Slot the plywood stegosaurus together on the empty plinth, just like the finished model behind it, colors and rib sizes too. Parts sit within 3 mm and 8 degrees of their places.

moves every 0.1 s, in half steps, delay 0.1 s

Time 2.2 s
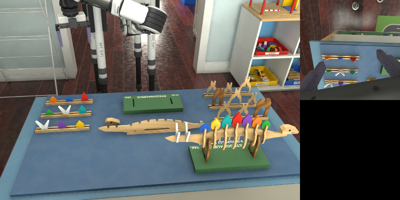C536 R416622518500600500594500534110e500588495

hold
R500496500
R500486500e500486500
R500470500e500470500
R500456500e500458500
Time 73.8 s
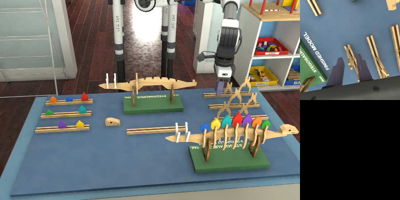C536 R568649459500600500502500600026e578576547

R534528491500484498500
R516516497498492498500
R504506498
hold
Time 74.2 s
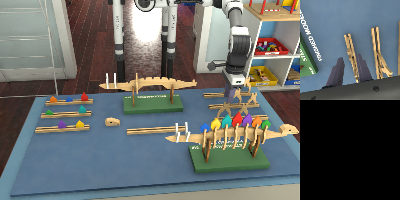C536 R575654457500600500491500600026e578579547

hold
R500500500
R500502500
R498514500
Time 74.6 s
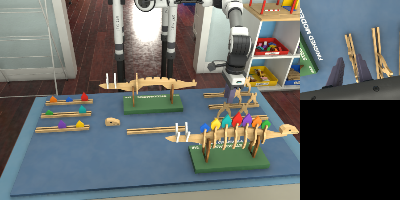C536 R574654457500600500491500600026e578579547

R494526500500500502500
R496532500
R498528500
R500518500
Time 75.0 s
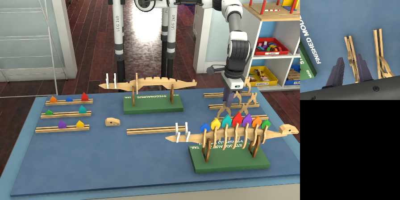C536 R574660457499600500491500600026e578582546

hold
hold
R500500500500500500474
hold
hold
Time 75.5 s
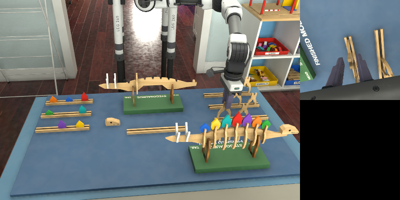C536 R574660457499600500491500600021e578582546

hold
hold
hold
R500496500
R500476500500502500500
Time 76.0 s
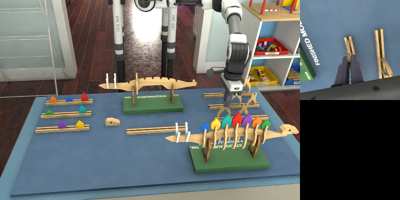C536 R574660457499600500491500600005e578582546

R496452500500508500500
R484428505500520500500
R470416511500530500500
R453422514500536500500
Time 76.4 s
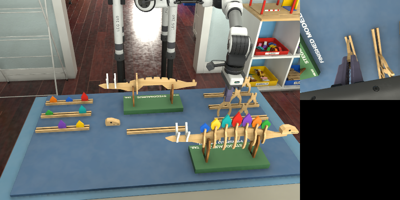C536 R571649458499600499501501600005e578575548

R439434517500540500500
R433444519500540500500
R431452521502538500500
R429462521502538500500
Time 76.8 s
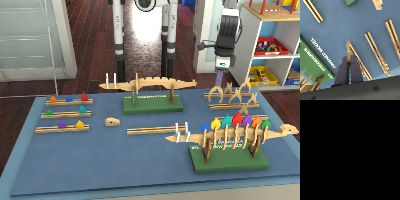C536 R561637461500600499526501597005e577569551

R429466521502540500500
R427470521500540502500
R427472523500538502500
R429476523500538500500
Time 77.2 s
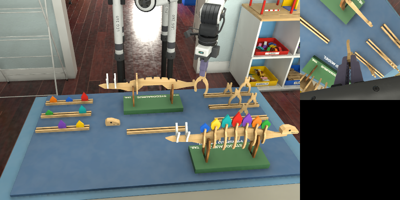C536 R546629466500600500553500585005e576565551

R427478521500538500500
R425480521502540502500
R425480523502540502500
R425480523500538500500
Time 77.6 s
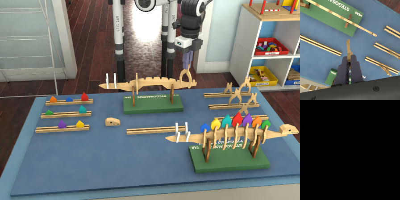C536 R528624471500600500577500564005e575562549

R423482525500538500500
R421484525500540500500
R419486525500540500500
R413490526500538500500
